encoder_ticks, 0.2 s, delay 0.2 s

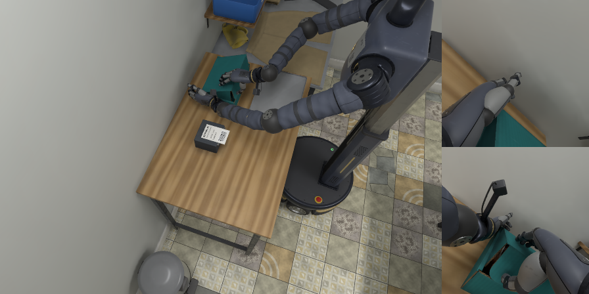R joints 50 4 -84 83 -5 -75 83, 569 95 125, 33 2 -94, 94 6 33, 77, tips 18 11 123, 21 104 125, 4 104 125, -12 104 122, -28 103 103. L joints 50 19 -84 40 62 18 106, 729 98 89, 43 -89 -12, -85 -45 28, 0, tips 64 -96 80, 23 -81 105, 5 -84 111, -13 -79 106, -32 -69 91. Torso joints 830. Base. Camera 258 923 1217, 19 -42 -89, -92 -39 -1
2619,2095,1095,2991,1987,1193,2991,77,18,11,123,21,104,125,4,104,125,-12,104,122,-28,103,103,2611,2266,1095,2502,2750,2256,3252,0,64,-96,80,23,-81,105,5,-84,111,-13,-79,106,-32,-69,91,830,0,0,2048

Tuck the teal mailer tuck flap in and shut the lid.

2602,2099,1077,2994,1937,1195,3020,77,17,12,123,21,104,125,4,104,125,-12,104,122,-28,103,103,2610,2266,1097,2503,2751,2254,3249,0,64,-95,80,23,-80,105,5,-84,111,-13,-79,107,-31,-68,91,830,0,0,2048
